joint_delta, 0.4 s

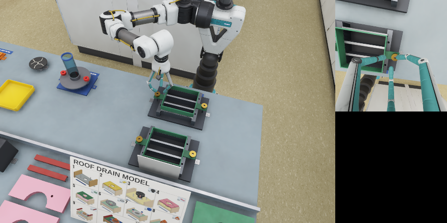R joints 97 57 -74 111 -84 105 -13, 460 -210 969, 0 0 -100, -36 -93 0, 36, tips 0 -25 200, 21 12 200, -21 12 199. Torso joints 268. Base. Camera 1179 -15 1861, -55 -11 -83, -27 96 5

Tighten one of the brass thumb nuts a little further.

R476526499511478483386500t500500500i500500500m500500500 B500500500
